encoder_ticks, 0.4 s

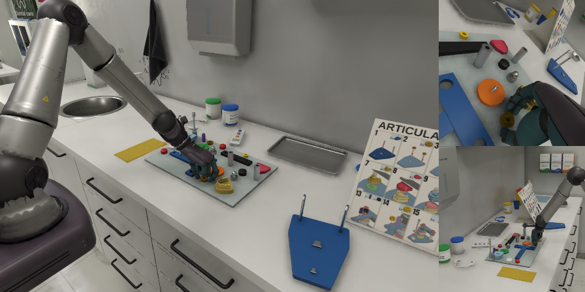R joints -29 45 -28 108 -44 26 113, 536 -47 26, 1 -2 -100, 45 -89 2, 30, tips 15 25 124, 24 70 125, 6 69 125, -10 40 66, -22 39 59. Torso joints 680. Base. Camera -7 -563 549, 68 56 -48, 63 -78 -1
1717,2556,1734,3277,1548,2339,3339,30,15,25,124,24,70,125,6,69,125,-10,40,66,-22,39,59,680,0,0,2048

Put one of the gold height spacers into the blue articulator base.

1716,2565,1733,3275,1548,2333,3343,31,15,25,124,23,69,125,6,69,126,-10,40,66,-21,39,60,680,0,0,2048
